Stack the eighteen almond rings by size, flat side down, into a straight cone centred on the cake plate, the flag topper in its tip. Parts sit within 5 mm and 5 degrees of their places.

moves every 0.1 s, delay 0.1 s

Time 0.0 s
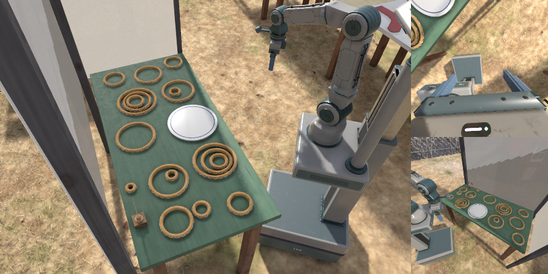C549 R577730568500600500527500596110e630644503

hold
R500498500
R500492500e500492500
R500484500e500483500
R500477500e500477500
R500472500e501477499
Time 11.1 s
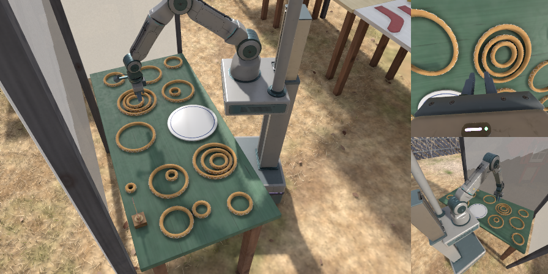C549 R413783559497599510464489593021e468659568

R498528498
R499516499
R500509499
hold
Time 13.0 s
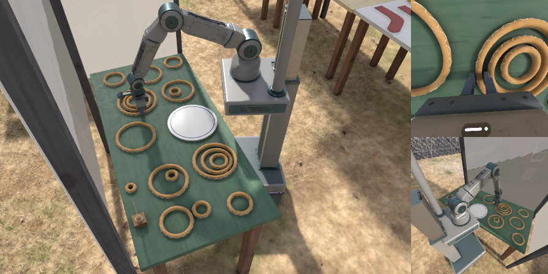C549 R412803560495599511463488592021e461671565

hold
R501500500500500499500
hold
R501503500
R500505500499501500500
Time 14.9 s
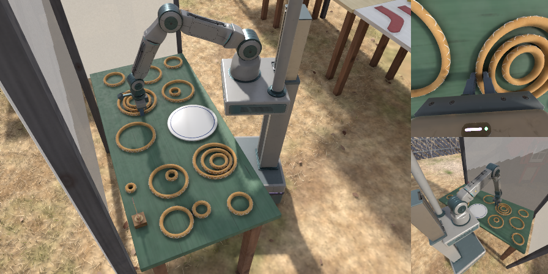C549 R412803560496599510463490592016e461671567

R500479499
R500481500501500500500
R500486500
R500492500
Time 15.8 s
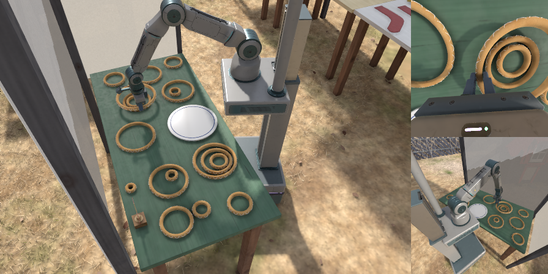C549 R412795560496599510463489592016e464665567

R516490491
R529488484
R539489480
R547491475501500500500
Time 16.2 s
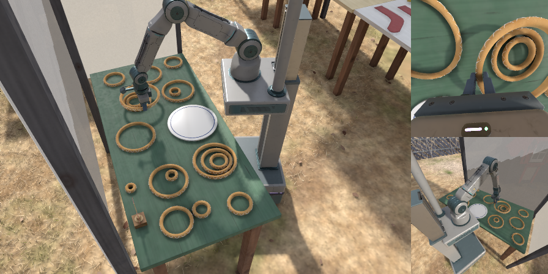C549 R423791554496599510463489592016e469658562

R551492473
R552493472
R552494473
R553496473
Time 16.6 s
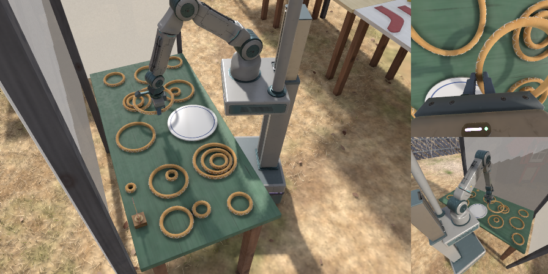C549 R443788543496599511464489592016e480650551

R553497472
R553499472
R553501472501500500500
R553503473
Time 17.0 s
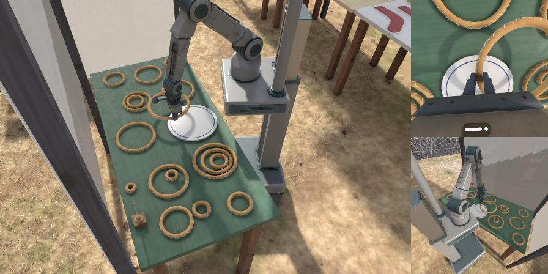C549 R465788532496599511464488592016e491646537

R552505473
R548509475
R542512478
R531514484
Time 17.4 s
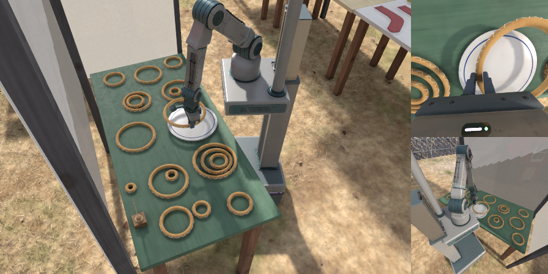C549 R484791522496599511464488592016e503647524

R521513489
R511510495
R505506497
hold
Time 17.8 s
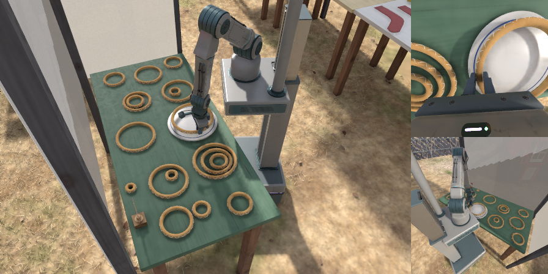C549 R490796518496599511464488592016e506650518

hold
hold
R500509501501500502500
R500518502502500502500
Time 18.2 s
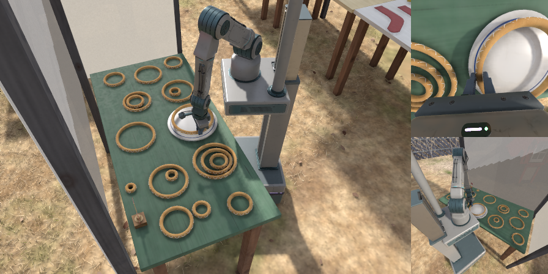C549 R490797518495599511464488592016e506652516

R501518501
R500509500501500501500
R500503501
R500502501500500501511
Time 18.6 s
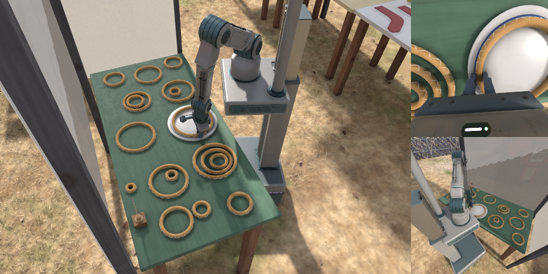C549 R490801518494599512464486592016e507656512

hold
hold
hold
hold
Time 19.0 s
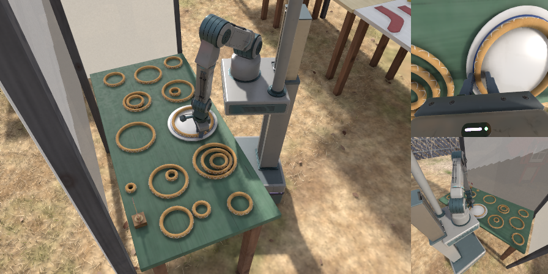C549 R490801519493599513464486592026e507656512

hold
R501494498500499500500
R502485495499499499500
R506478484494496497500
R511479473489493494500
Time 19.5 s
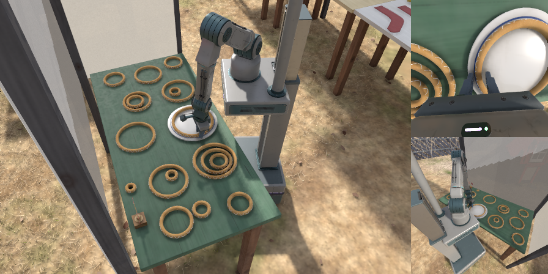C549 R491797517494599511463487592027e507651516

R513490465486492492500
R513504464487492492500
R510513473490494494500
R507516484494496497500
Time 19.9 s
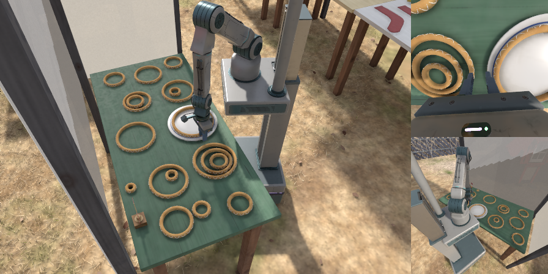C549 R496795504504600494453507588027e497651524

R504512493
R502507497
R500503499
hold
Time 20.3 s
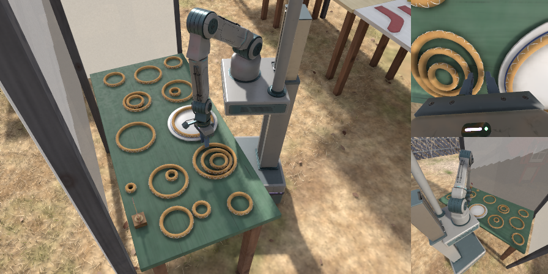C549 R497799501505599490451511586027e495654522

hold
hold
R500503501500501499500
R499506501
R499510501
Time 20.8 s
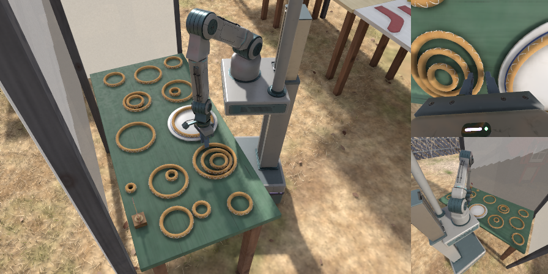C549 R497800501506599490452511587027e494656522

R499512501
R500511500
R500507500
R500503500
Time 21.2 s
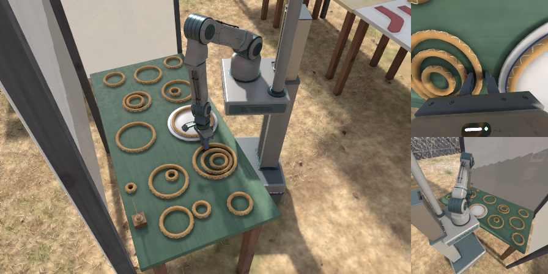C549 R497804502506599491452511587027e493659520

hold
hold
R500502500
R500501500499500500496
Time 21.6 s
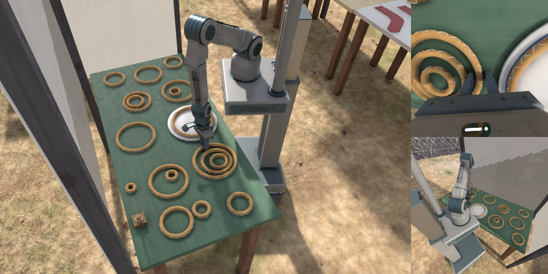C549 R497804502506599491452511587027e493659520

hold
hold
R500501500500500499496
hold
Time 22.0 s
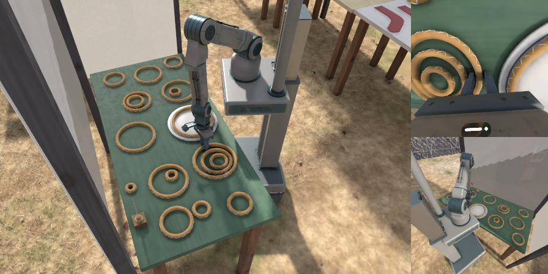C549 R497804502506599490452511587019e492659520

R500500500500500500496
hold
R501500499500500500496
hold
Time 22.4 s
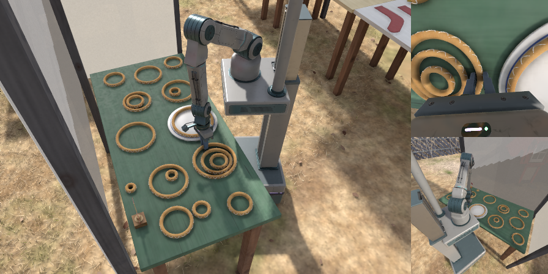C549 R497804502506599490452511587016e493659520

R500500500
hold
R500496500
R500491500
R500484500
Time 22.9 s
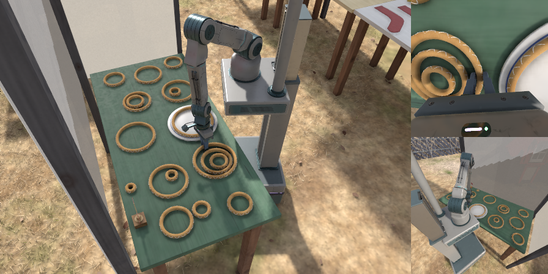C549 R497803501506599490452511587016e493658521

R500480500
R500481501
R500486501
R500492500
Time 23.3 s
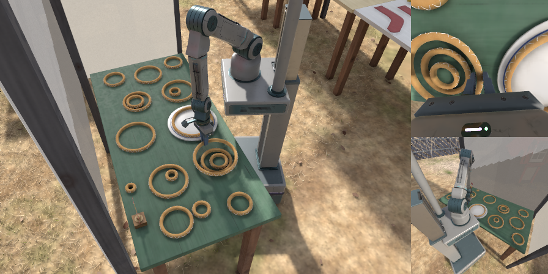C549 R497796502506599490452511587016e495651525

hold
hold
R500499500499500500500
hold
hold
